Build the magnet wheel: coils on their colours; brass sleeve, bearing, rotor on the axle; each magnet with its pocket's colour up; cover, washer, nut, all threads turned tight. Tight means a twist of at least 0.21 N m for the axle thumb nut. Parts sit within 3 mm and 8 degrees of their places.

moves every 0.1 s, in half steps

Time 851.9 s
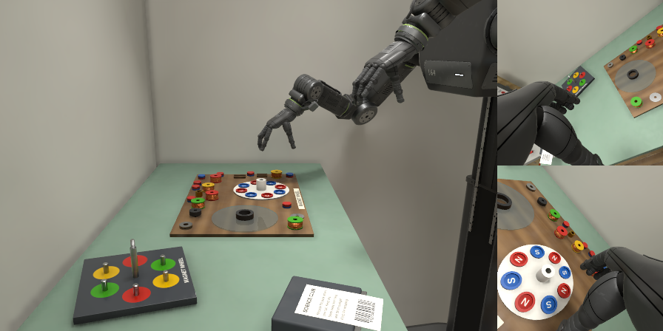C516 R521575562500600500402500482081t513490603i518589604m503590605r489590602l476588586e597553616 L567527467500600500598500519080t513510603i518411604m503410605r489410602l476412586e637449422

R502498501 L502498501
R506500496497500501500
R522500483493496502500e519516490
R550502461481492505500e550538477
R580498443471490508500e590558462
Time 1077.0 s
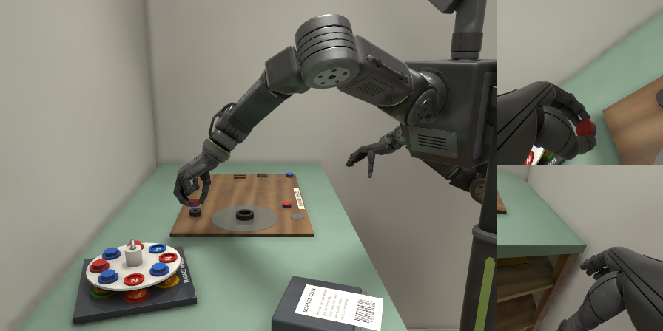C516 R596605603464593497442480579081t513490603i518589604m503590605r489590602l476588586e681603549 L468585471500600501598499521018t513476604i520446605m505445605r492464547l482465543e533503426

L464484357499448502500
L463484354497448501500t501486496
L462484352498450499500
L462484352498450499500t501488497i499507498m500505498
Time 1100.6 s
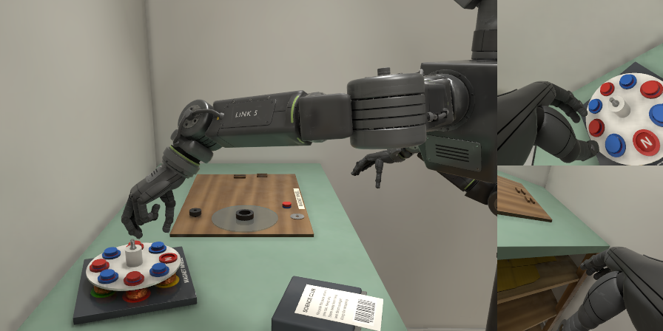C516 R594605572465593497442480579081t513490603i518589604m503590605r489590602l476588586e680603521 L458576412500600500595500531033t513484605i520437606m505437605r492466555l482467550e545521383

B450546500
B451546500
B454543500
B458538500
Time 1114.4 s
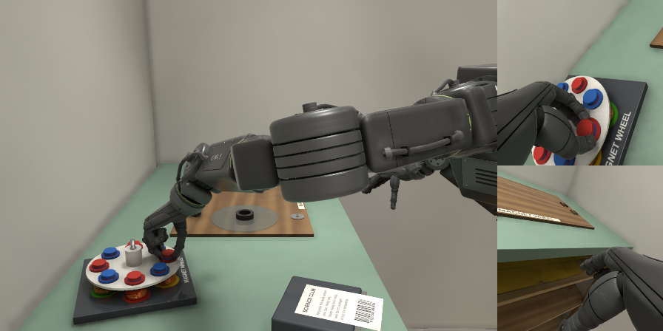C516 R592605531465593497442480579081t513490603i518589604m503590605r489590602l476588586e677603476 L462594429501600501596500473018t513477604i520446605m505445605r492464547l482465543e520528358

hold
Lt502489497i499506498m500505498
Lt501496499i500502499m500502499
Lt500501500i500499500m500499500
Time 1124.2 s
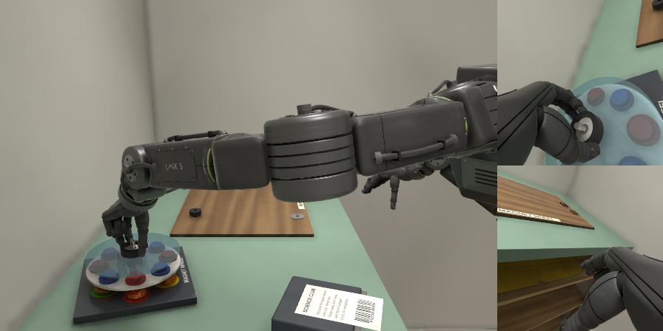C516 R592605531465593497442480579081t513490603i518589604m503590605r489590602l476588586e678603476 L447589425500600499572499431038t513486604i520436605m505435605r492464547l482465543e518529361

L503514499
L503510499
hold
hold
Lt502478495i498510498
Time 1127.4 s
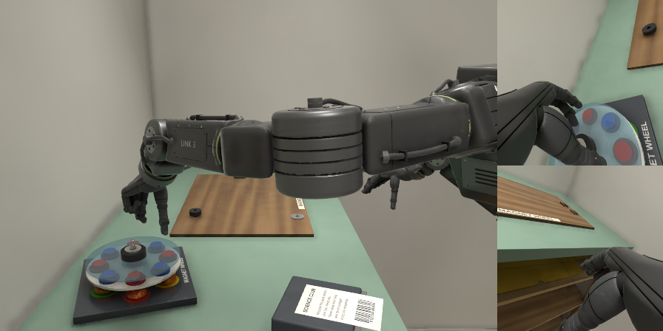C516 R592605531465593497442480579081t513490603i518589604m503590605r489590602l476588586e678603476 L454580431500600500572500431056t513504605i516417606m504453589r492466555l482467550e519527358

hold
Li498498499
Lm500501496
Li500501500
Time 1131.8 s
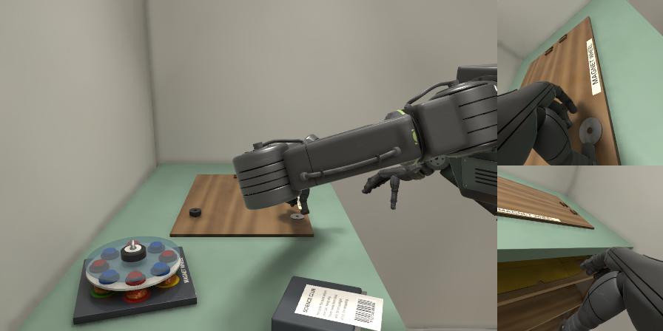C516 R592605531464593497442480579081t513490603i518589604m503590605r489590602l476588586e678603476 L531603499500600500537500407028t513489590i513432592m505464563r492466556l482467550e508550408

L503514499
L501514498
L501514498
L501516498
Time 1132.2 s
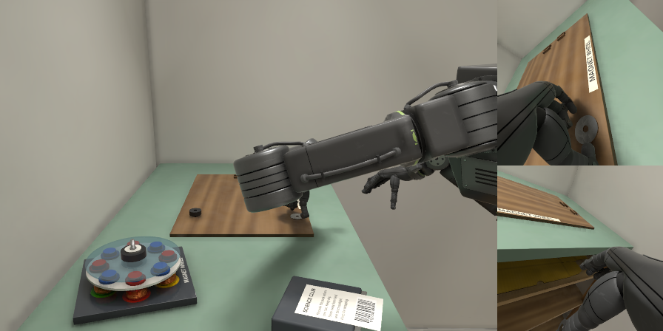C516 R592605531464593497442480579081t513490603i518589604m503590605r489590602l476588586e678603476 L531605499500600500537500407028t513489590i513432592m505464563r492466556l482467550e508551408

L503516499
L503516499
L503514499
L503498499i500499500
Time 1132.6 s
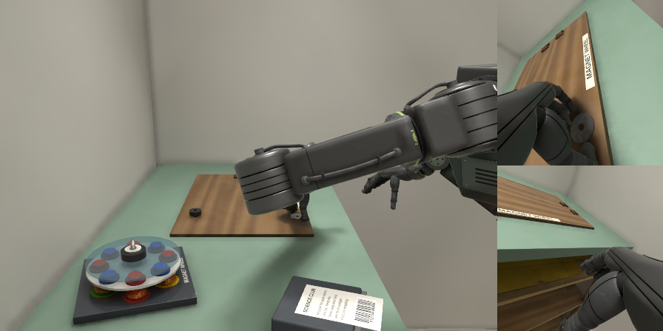C516 R592605531464593497442480579081t513490603i518589604m503590605r489590602l476588586e678603476 L531607499500600500537500407028t513489590i513432591m505464563r492466556l482467550e509552408

hold
L500498500
hold
Lt501501500
hold
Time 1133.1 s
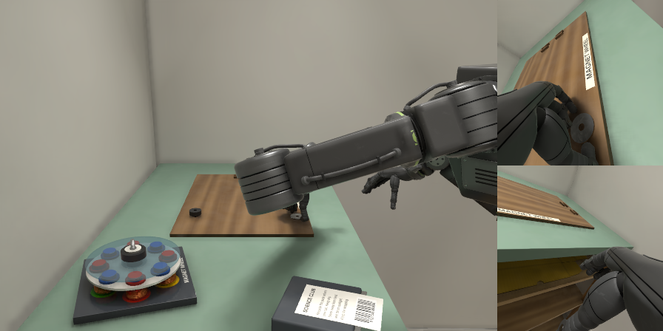C516 R592605531464593497442480579081t513490603i518589604m503590605r489590602l476588586e678603476 L531607499500600500537500407029t513489591i513432591m505464563r492466556l482467550e509552408

Lt501500500
Lt500495500i500505500
L503500499
hold
Lt501497500i501505500
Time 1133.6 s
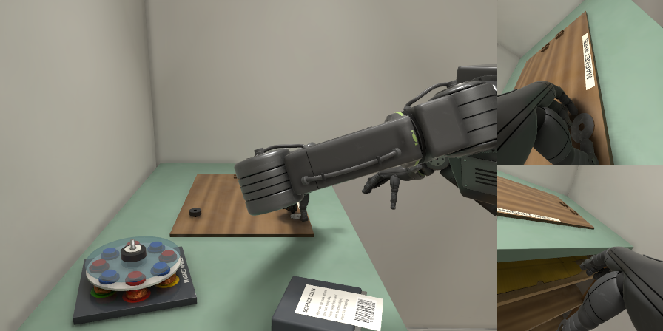C516 R592605531464593497442480579081t513490603i518589604m503590605r489590602l476588586e678603476 L531607499500600500537500407022t513485591i513436591m505464563r492466556l482467550e509552408

Li501505500
hold
Lt500499500i500505500
Lt500498500i500505500
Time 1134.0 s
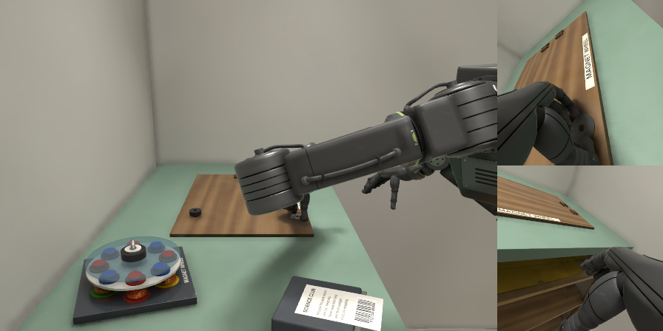C516 R592605531464593497442480579081t513490603i518589604m503590605r489590602l476588586e678603476 L531607499500600500537500407018t514483591i514442591m505464563r492466556l482467550e509552408

Lt500501500i500501500
L501502498t500497499i500503499m500500499r500500499l500500499
Lt500496498m500500498r500500497l501500498
Lt500495499i501505499m500500497
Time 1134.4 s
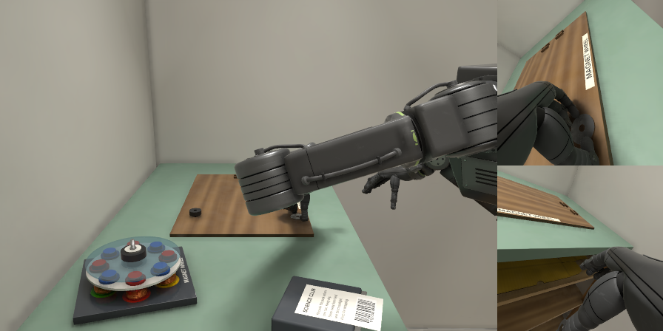C516 R592605531464593497442480579081t513490603i518589604m503590605r489590602l476588586e678603476 L531607499500600500537500407017t514483591i514441591m505464561r492466554l482467549e509552408

L500500500l501500498
Lt500495498i501507498m501500497r500500498l500500498
Lt500494498r500500498l500500498
hold
Lt500492497i501509497m500500497r500500498l500500498
hold
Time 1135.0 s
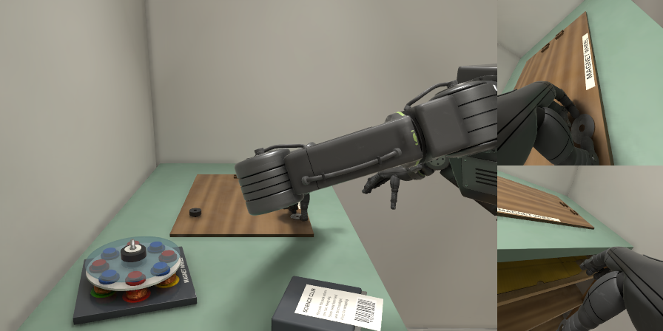C516 R592605531464593497442480579081t513490603i518589604m503590605r489590602l476588586e677603476 L531607499500600500537500407017t514483591i514442592m506464557r492466551l482467546e509552408

hold
L503494499t501491497m500500498r500499498l500499498
L503486499
L503478499
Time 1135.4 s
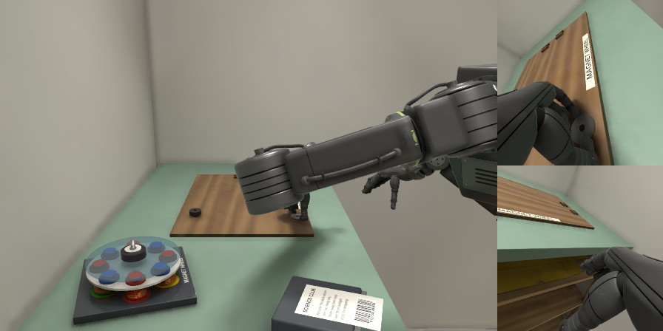C516 R592605531464593497442480579081t513490603i518589604m503590605r489590602l476588586e678603476 L531606499500600500537500407017t514482591i514441592m506464555r492466549l482466544e509552408

L501472498i502510496m500499499r500499498l500499499
L501462498
L494452493
L473444475500496500500
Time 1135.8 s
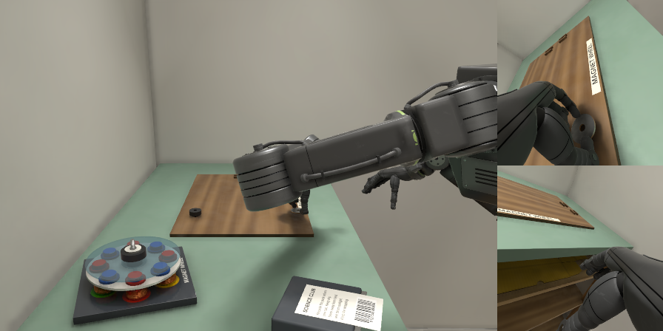C516 R592605531464593497442480579081t513490603i518589604m503590605r489590602l476588586e678603476 L530601499500600500537500407017t514482591i514441592m506463554r492465547l482465543e508550408

L448442452500494500500
L422452426500490500500
L403460413500488500500
L394470403500486500500
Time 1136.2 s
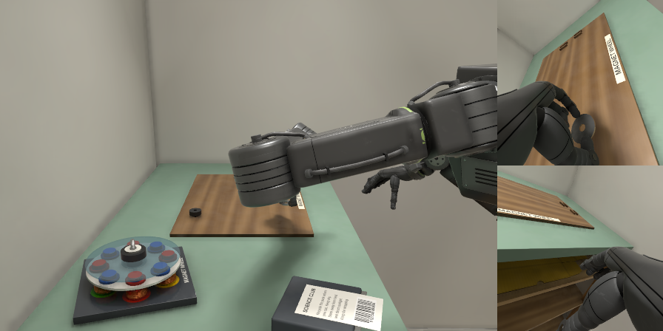C516 R592605531464593497442480579081t513490603i518589604m503590605r489590602l476588586e678603476 L520594490500600500541500409017t514482591i514441592m506463554r492465547l482465543e507544396

L391472401500484500500
L389474400498484499500
L389474400498482499500
L389474400500482500500
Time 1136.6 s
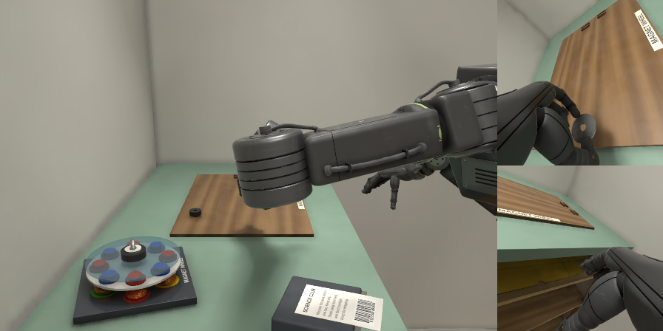C516 R592605531464593497442480579081t513490603i518589604m503590605r489590602l476588586e678603476 L503590475501600500548500412017t514482591i514441592m506463554r492465547l482465543e509538379

L389474399499480502500
L389474399499480502500
L389474399499480502500
L389474400500480500500
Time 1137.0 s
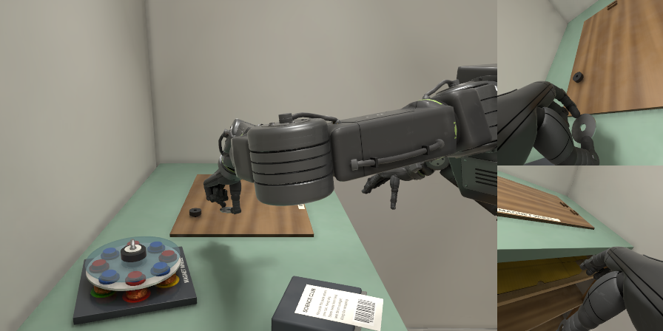C516 R592605531464593497442480579081t513490603i518589604m503590605r489590602l476588586e678603476 L486586460500600500557500418017t514482591i514441592m506463554r492465547l482465543e514532367

L389474400500480500500
L391474399500480500500
L391474399499482502500
L391474399499484502500
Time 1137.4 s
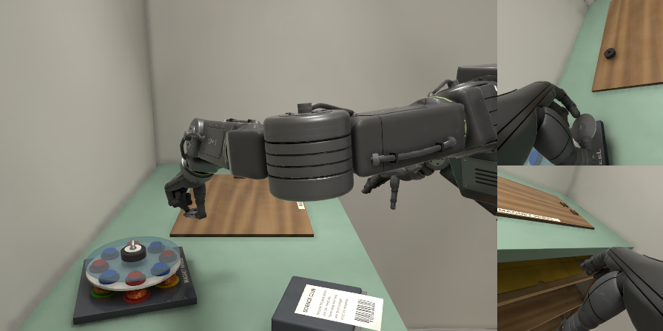C516 R592605531464593497442480579081t513490603i518589604m503590605r489590602l476588586e677603476 L469583444501600500565500424017t514482591i514441592m506463554r492465547l482465543e518528361

L391474401499484502500
L394482405499486502500
L403494413499488502500
L430512436
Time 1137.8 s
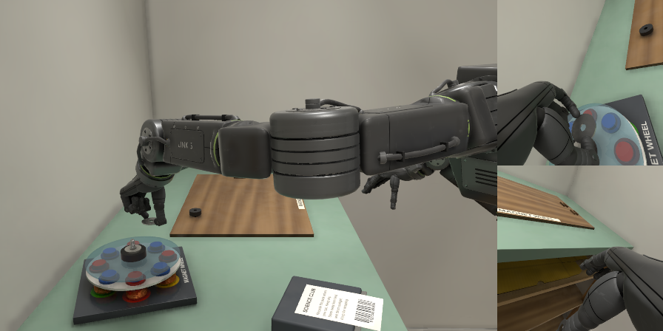C516 R592605531464593497442480579081t513490603i518589604m503590605r489590602l476588586e678603476 L452580430501600500571500429017t514482591i514441592m506463554r492465547l482465543e519527359

L460528461
L484526481
hold
L501506498
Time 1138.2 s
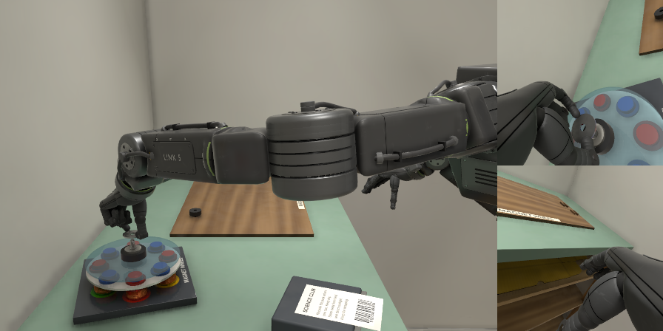C516 R592605531465593497442480579081t513490603i518589604m503590605r489590602l476588586e678603476 L446584425500600500572500430017t514482591i514441592m506463554r492465547l482465543e518528360

hold
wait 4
L504496501
hold
L504496501
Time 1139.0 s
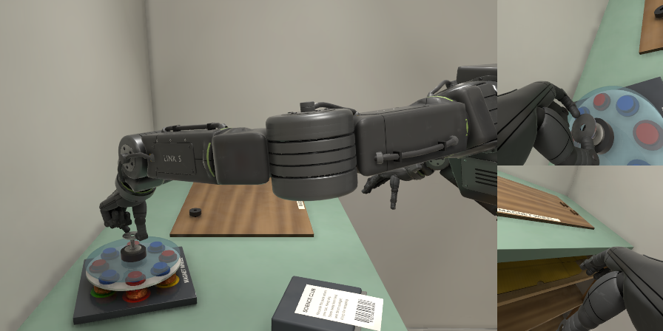C516 R592605531465593497442480579081t513490603i518589604m503590605r489590602l476588586e678603476 L446584425500600500572500430017t514482591i514441592m506463554r492465547l482465543e518528360

hold
hold
L504500500503500499500
L503504497507500498500
L501506496510498497500
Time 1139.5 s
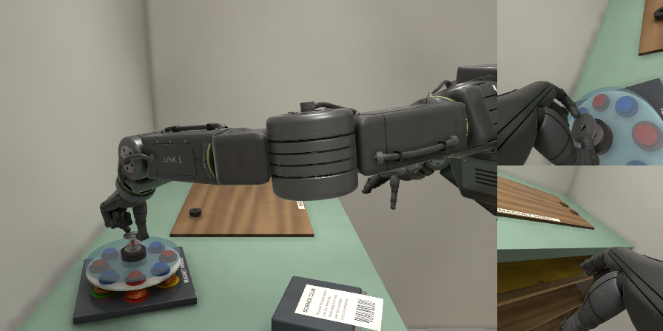C516 R592605531465593497442480579081t513490603i518589604m503590605r489590602l476588586e678603476 L446585425501600502572501430017t514482591i514441592m506463554r492465547l482465543e518528360

L500508496
L501508498
L503510499
L503512499
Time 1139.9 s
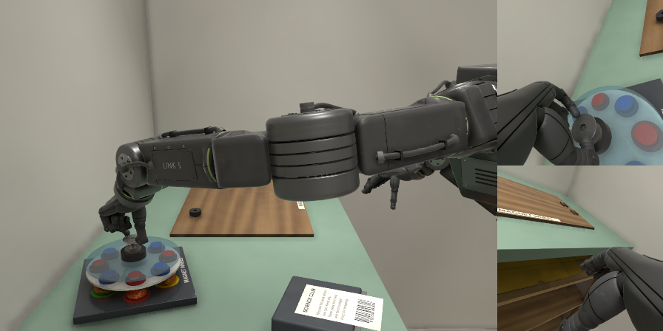C516 R592605531465593497442480579081t513490603i518589604m503590605r489590602l476588586e678603476 L446586425501600504572502431017t514482591i514441592m506463554r492465547l482465543e518528360

L503514499
L502496501
hold
hold
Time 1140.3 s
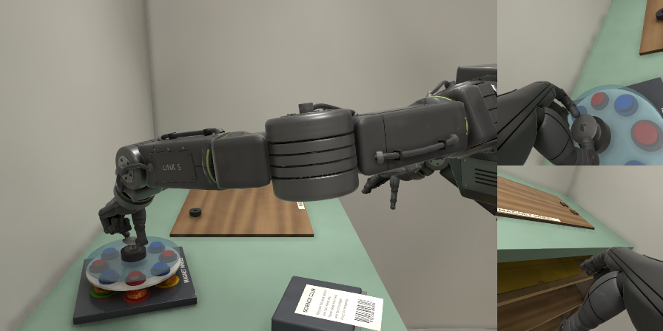C516 R592605531465593497442480579081t513490603i518589604m503590605r489590602l476588586e678603476 L446587425501600504572502431017t514482591i515442592m506463554r492465547l482465543e518529360

hold
hold
hold
L503492499
L504488500
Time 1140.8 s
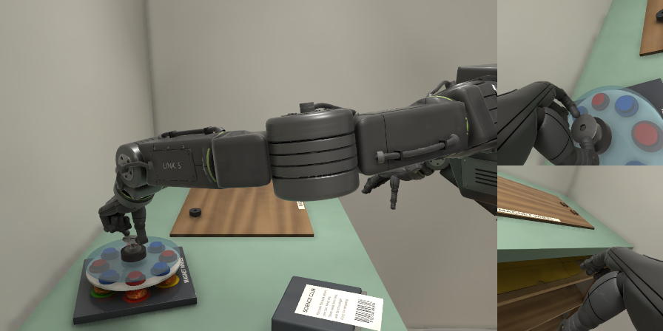C516 R592605531465593497442480579081t513490603i518589604m503590605r489590602l476588586e678603476 L446586425501600504572502431017t515482591i515441592m506463554r492465547l482465543e518528360

hold
hold
L503494499
hold
hold
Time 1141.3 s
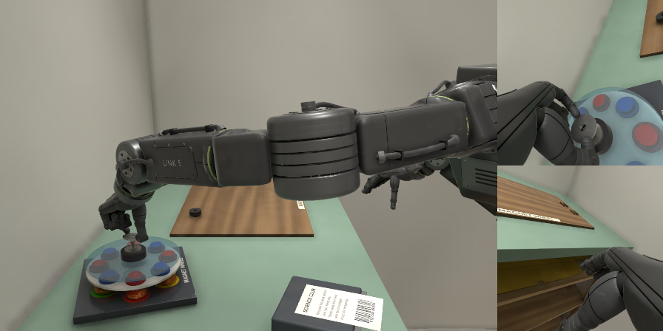C516 R592605531465593497442480579081t513490603i518589604m503590605r489590602l476588586e678603476 L446585425501600504572502431017t515482591i515441592m506463554r492465547l482465543e519528360

hold
L503498499
L501502498507500492500
L500504496514500486500
L500504496514502486500
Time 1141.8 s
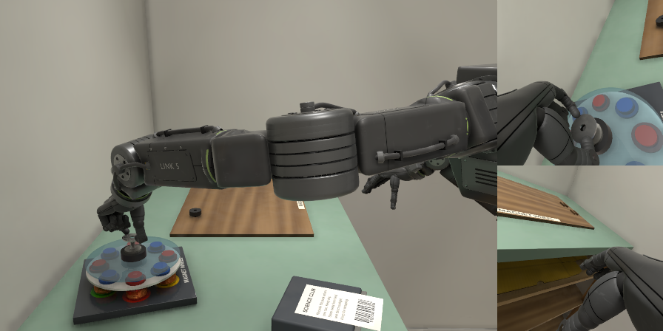C516 R592605531465593497442480579081t513490603i518589604m503590605r489590602l476588586e678603476 L446585424506600508573501431017t515482591i515441592m506463554r492465547l482465543e518528360

L501504498
L503506499
L504508501
L504512501
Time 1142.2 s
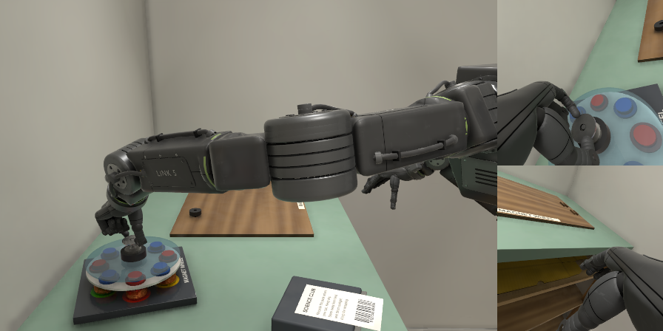C516 R592605531464593497442480579081t513490603i518589604m503590605r489590602l476588586e678603476 L446587424508599511572502431017t515482591i515441592m506463554r492465547l482465543e518529361

L502514501
L503514499
L503514499t499492497m500499499r499499499
L503512499
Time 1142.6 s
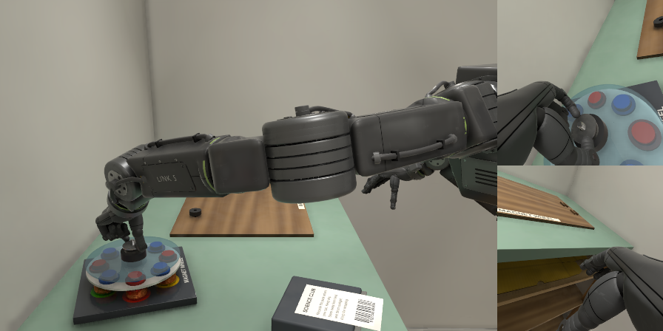C516 R592605531465593497442480579081t513490603i518589604m503590605r489590602l476588586e678603476 L446589424508599511572502431017t514482591i515441592m506462553r492464547l482465543e518529361

hold
hold
hold
L503498499
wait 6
Lt500495498i501506498
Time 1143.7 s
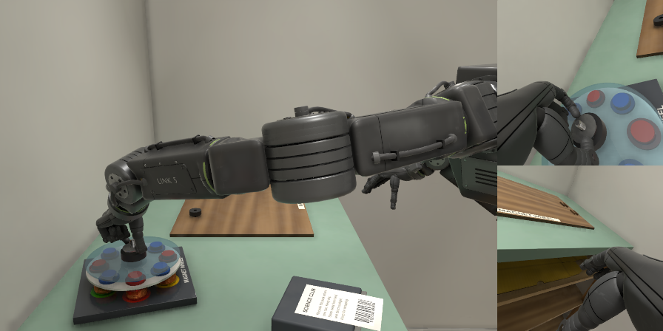C516 R592605531465593497442480579081t513490603i518589604m503590605r489590602l476588586e678603476 L446590424508599511572502431018t514482591i515441592m506462553r491464547l482465543e518530361

Lt500499500i500501500
Lt500501500i500499500
Lt500502500i500498500
L503498499t500503500i500497500
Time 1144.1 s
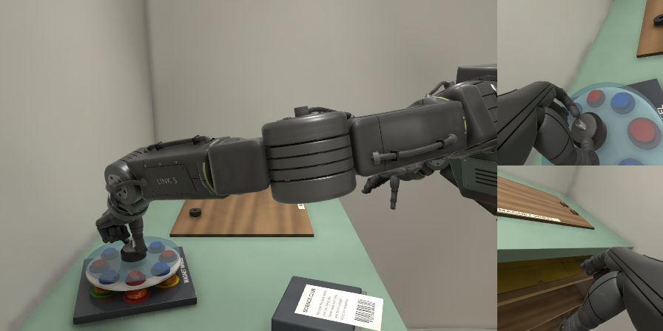C516 R592605531465593497442480579081t513490603i518589604m503590605r489590602l476588586e678603476 L446590424508599511572502431020t514483591i515440592m506462553r491464547l482465543e518530361

L503498499t499506500i499493500m500501504r500501503l500500501
Lt497506500i498492500m500500505l501502505
Li499494499m500500505r500502506l500501504
Li499497499m500500505r500500504l500501502
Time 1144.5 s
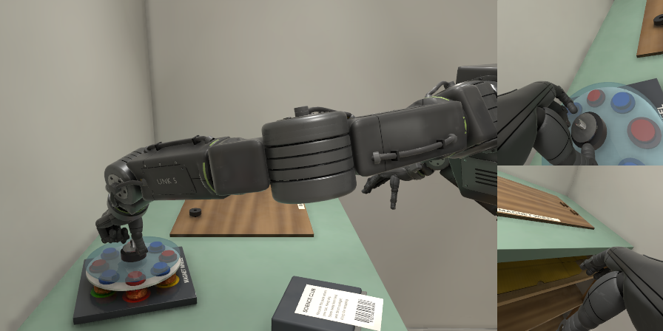C516 R592605531465593497442480579081t513490603i518589604m503590605r489590602l476588586e678603476 L446590424508599511572502431029t512490591i513432592m506462558r491466551l482467547e518530361

Lt500500499r500500502l501501502
L503492503m500501504r500500502l501501502
L503478508497498503500t502500499l501501502
L509464521493500506500t501500500r500500502
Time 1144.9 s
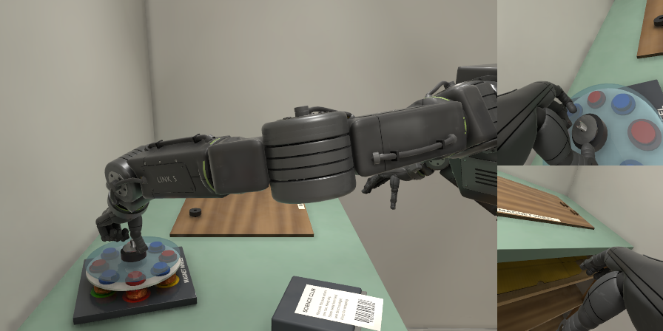C516 R592605531465593497442480579081t513490603i518589604m503590605r489590602l476588586e678603476 L446589425508599510572501431029t513489591i513432591m506463562r491466554l482468549e518530361

L514452540486500509500r500500502l500500501
L518448552482500512500
L517454554484500513500
L514464542487498510500
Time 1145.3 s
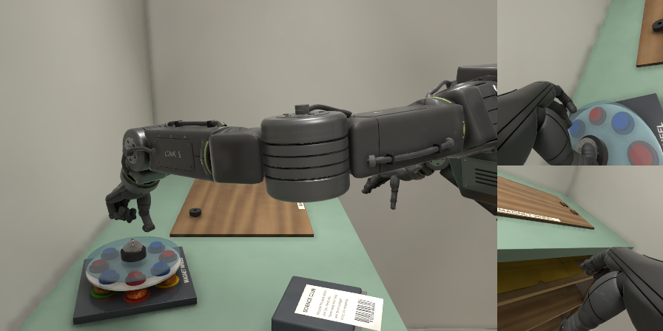C516 R592605531465593497442480579081t513490603i518589604m503590605r489590602l476588586e678603476 L448582432502600502572500431029t513489591i513432591m506463562r491466555l482468550e517529362

L509478527
hold
L503494503499500502500
hold
